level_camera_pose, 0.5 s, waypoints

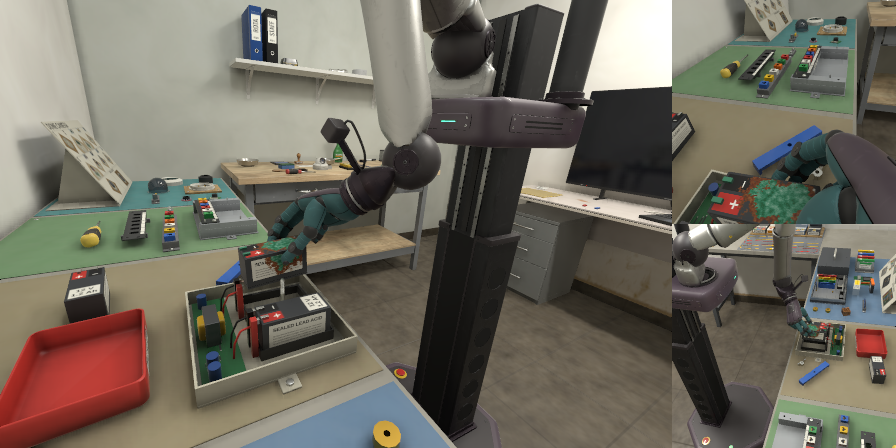R -77 192 443, -57 77 -30, -46 0 89, 36, tips 13 21 124, 25 72 125, 7 73 125, -10 41 57, -22 41 52. Base. Camera 298, 1 31 95, 100 -4 0
R481548361443577470454500589036t500500500i500500500m500500500r500500500l500500500 B500500500

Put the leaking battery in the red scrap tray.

R462540345444577470453500588023t508542482i497477493m499477491r499501499l500501499 B499500500
